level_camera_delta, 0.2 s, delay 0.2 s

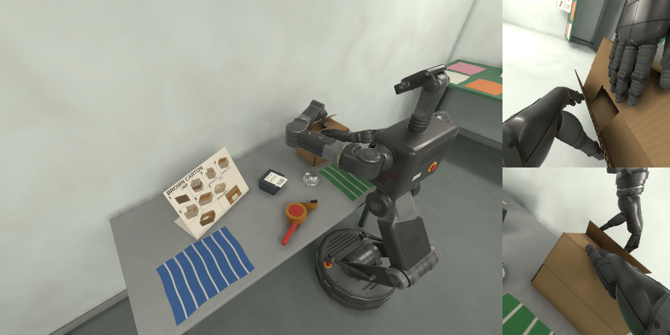R 427 937 1194, -32 90 28, -66 -43 62, 30, tips 56 104 74, 27 144 97, 4 154 102, -18 145 97, -40 123 85. L 338 835 1322, -29 83 48, -85 1 -52, 96, tips 15 12 123, 19 -106 124, 4 -106 125, -12 -107 121, -28 -104 102. Base. Camera 1876, -5 67 74, 100 8 0

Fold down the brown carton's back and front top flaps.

R501503500498500499499t500500500i499500500m500497503r500498503l500500500 L502509498494501497500t500500500i506497499r500500500l500499500 B500500500
